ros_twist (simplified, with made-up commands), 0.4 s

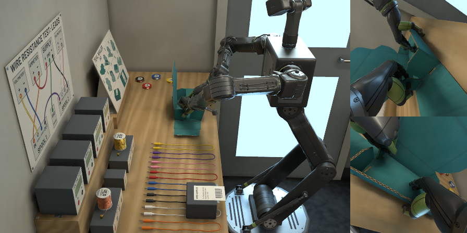R 396 -170 13, -2 0 -100, 99 -11 -2, 61, tips 14 23 123, 20 106 124, 3 94 120, -13 106 121, -29 104 102. L 494 -33 39, 53 -18 -83, 3 98 -20, 0, tips 17 -37 106, 20 -51 107, 6 -45 63, -10 -43 56, -22 -42 51. Base. Camera 487 1630 1051, 2 -85 -53, -100 -2 0

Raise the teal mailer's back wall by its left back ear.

right_twist: {linear: {x: 0.000, y: 0.000, z: 0.000}, angular: {x: 0.00, y: 0.00, z: 0.00}}
right_gripper: {position: 0.085}
right_thumb: {thumb_x: -0.008, thumb_y: -0.044, thumb_z: 0.000}
right_index: {index_x: 0.000, index_y: 0.000, index_z: 0.000}
right_middle: {middle_x: 0.003, middle_y: -0.005, middle_z: 0.000}
right_ring: {ring_x: 0.000, ring_y: 0.000, ring_z: 0.000}
right_little: {little_x: 0.000, little_y: 0.000, little_z: 0.000}
left_twist: {linear: {x: 0.000, y: 0.000, z: 0.000}, angular: {x: 0.00, y: 0.00, z: 0.00}}
left_gripper: {position: 0.000}
left_thumb: {thumb_x: 0.000, thumb_y: 0.000, thumb_z: 0.000}
left_index: {index_x: 0.000, index_y: 0.000, index_z: 0.000}
left_middle: {middle_x: 0.000, middle_y: 0.000, middle_z: 0.000}
left_ring: {ring_x: 0.000, ring_y: 0.000, ring_z: 0.000}
left_little: {little_x: 0.000, little_y: 0.000, little_z: 0.000}
cmd_vel: {linear: {x: 0.000, y: 0.000}, angular: {z: 0.000}}
